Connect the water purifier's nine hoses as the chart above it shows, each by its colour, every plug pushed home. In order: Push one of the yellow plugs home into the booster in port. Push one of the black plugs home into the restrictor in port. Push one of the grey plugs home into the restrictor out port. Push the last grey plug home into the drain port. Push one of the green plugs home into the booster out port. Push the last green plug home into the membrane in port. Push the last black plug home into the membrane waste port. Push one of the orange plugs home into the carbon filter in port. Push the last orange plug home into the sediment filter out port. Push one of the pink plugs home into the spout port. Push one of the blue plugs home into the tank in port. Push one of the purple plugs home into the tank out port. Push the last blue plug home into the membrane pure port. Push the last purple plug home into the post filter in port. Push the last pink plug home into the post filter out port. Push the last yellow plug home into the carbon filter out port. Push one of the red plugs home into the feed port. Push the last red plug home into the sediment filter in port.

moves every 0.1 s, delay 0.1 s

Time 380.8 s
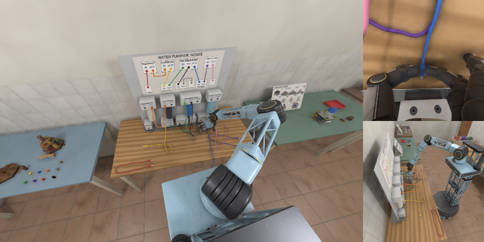C550 R568768448486598517403490477006t500482658i530596675m500512662r470594677e623622365 E484550

hold
hold
hold
hold
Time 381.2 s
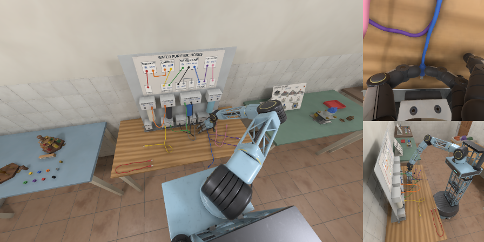C550 R568768448486598517403490477006t500482658i530596675m500512662r470594677e623622365 E484550

hold
hold
hold
hold
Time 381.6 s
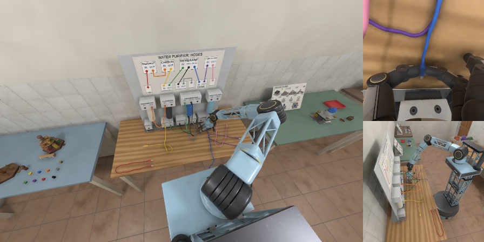C550 R568768448486598517403490477006t500482658i530596675m500512662r470594677e623622365 E484550

hold
hold
hold
hold
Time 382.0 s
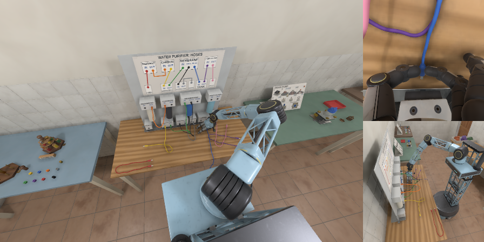C550 R568768448486598517403490477006t500482658i530596675m500512662r470594677e623622365 E484550

hold
hold
hold
hold
